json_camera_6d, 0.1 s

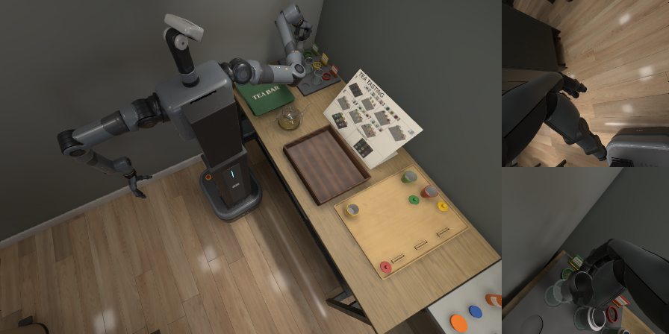R 307 -784 1416, 6 43 90, 84 -51 19, 37, tips 17 19 124, 26 71 125, 6 72 124, -13 42 57. L -639 115 1424, 54 22 81, 44 -90 -5, 96, tips 17 13 122, 29 -106 123, 6 -107 125, -18 -107 121. Base. Camera 2000, -4 -41 -91
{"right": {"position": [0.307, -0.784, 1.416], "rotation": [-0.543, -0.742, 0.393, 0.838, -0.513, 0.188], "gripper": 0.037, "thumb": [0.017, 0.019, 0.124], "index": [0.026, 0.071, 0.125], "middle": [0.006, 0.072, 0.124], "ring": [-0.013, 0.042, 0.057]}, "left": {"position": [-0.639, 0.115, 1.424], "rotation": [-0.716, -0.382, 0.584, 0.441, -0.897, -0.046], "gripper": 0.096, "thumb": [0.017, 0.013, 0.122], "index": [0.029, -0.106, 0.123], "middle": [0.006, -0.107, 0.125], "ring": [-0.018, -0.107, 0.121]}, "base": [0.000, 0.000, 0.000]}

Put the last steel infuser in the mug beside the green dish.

{"right": {"position": [0.308, -0.779, 1.433], "rotation": [-0.546, -0.746, 0.382, 0.836, -0.517, 0.184], "gripper": 0.022, "thumb": [0.019, 0.036, 0.121], "index": [0.025, 0.062, 0.123], "middle": [0.006, 0.066, 0.122], "ring": [-0.013, 0.041, 0.057]}, "left": {"position": [-0.639, 0.115, 1.424], "rotation": [-0.716, -0.382, 0.584, 0.441, -0.896, -0.046], "gripper": 0.096, "thumb": [0.017, 0.013, 0.122], "index": [0.029, -0.106, 0.123], "middle": [0.006, -0.107, 0.125], "ring": [-0.018, -0.107, 0.121]}, "base": [0.000, 0.000, 0.000]}
